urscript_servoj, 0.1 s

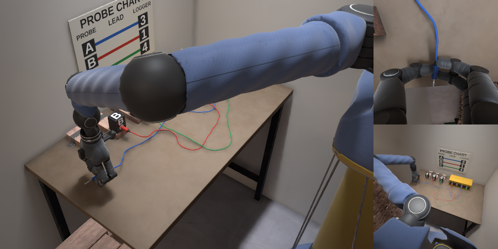R joints 98 13 118 98 60 3 75, 548 -759 46, 1 1 -100, 8 100 1, 5, tips 0 -15 158, 15 11 160, -15 13 160. Torso joints 780. Base. Camera 962 -31 979, -57 -49 -66, -66 75 1
servoj([1.7119, 0.2298, 2.0613, 1.7026, 1.0464, 0.0541, 1.3043])
rq_move(247)
set_thumb([0.000, -0.015, 0.158])
set_index([0.015, 0.011, 0.160])
set_middle([-0.015, 0.013, 0.160])
set_torso([0.780])
set_base([0.000, 0.000, 0.0000])

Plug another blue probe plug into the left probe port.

servoj([1.7516, 0.2668, 2.0809, 1.7271, 1.0048, 0.0770, 1.5675])
rq_move(255)
set_thumb([0.000, -0.003, 0.151])
set_index([0.015, 0.000, 0.154])
set_middle([-0.015, 0.002, 0.155])
